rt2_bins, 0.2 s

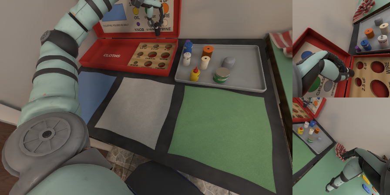R 477 -203 272, 0 0 -100, 96 29 0, 81, tips 13 -10 103, 18 89 104, 3 90 105. L 660 376 132, 0 0 -100, -90 43 0, 18, tips 13 -23 105, 18 -54 105, 3 -54 105. Base. Head 38 42. Camera 226 52 385, 33 46 -83, 58 -79 -20

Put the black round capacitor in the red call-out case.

0 128 128 128 128 128 128 0 128 128 128 128 128 128 128 128 128 121 155 128 128 128 128 245 128 128 128 128 128 128 128 128 128 128 128 128 128 128
